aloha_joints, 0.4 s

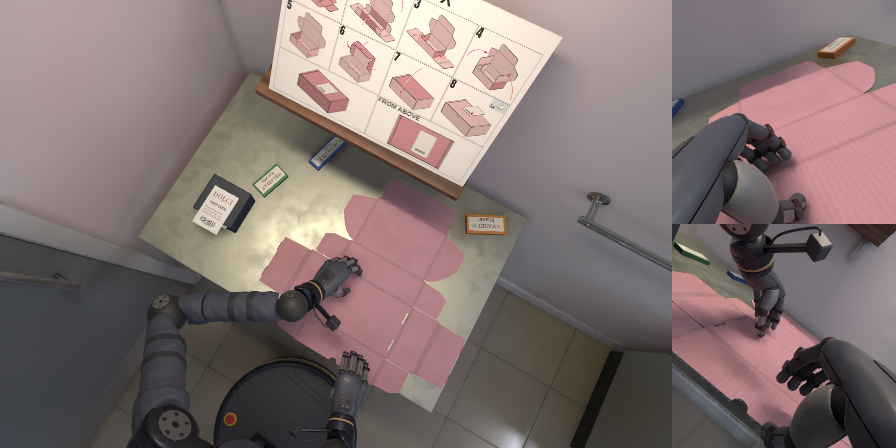R joints 31 29 -83 137 -22 -81 69, 365 24 37, 39 23 -89, 83 33 45, 44, tips 15 17 124, 21 76 125, 4 76 125, -12 77 122, -28 79 110. L joints 28 44 -45 116 19 -60 71, 546 144 21, 22 -36 -91, -97 -14 -18, 40, tips 17 -21 123, 21 -76 126, 4 -76 125, -12 -77 122, -27 -79 109. Torso joints 636. Base. Camera 434 114 1231, 17 13 -98, 63 -78 0
[0.495, 0.761, -0.789, 2.026, 0.327, -1.043, 1.237, 0.41, 0.017, -0.021, 0.123, 0.021, -0.076, 0.126, 0.004, -0.076, 0.125, -0.012, -0.077, 0.122, -0.027, -0.079, 0.109, 0.545, 0.510, -1.445, 2.389, -0.379, -1.414, 1.197, 0.46, 0.015, 0.017, 0.124, 0.021, 0.076, 0.125, 0.004, 0.076, 0.125, -0.012, 0.077, 0.122, -0.028, 0.079, 0.110, 0.636, 0.000, 0.000, 0.000]

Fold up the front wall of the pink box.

[0.488, 0.746, -0.804, 1.991, 0.312, -1.027, 1.229, 0.49, 0.014, -0.014, 0.126, 0.021, -0.076, 0.125, 0.004, -0.077, 0.125, -0.012, -0.077, 0.122, -0.027, -0.079, 0.110, 0.522, 0.499, -1.465, 2.384, -0.439, -1.407, 1.206, 0.46, 0.015, 0.017, 0.124, 0.021, 0.076, 0.125, 0.004, 0.076, 0.125, -0.012, 0.077, 0.122, -0.028, 0.079, 0.110, 0.634, 0.000, 0.000, 0.000]
